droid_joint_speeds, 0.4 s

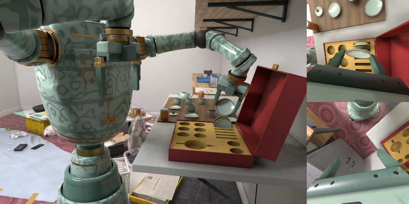R joints 111 43 -82 124 -116 121 -139, 384 -156 260, 0 0 -100, 0 100 0, 110. L joints 114 41 -122 84 143 -114 -6, 494 329 136, -33 22 -92, 94 18 -29, 74. Torso joints 288. Base. Camera 823 -562 362, -61 76 -23, 78 63 1

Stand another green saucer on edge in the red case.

[0.00, 0.00, 0.00, 0.00, 0.00, 0.00, 0.00, 0.00, -0.26, -0.61, -0.14, -0.35, -0.05, -0.38, 1.10, 0.42, -0.001, 0.000, 0.000, 0.000]
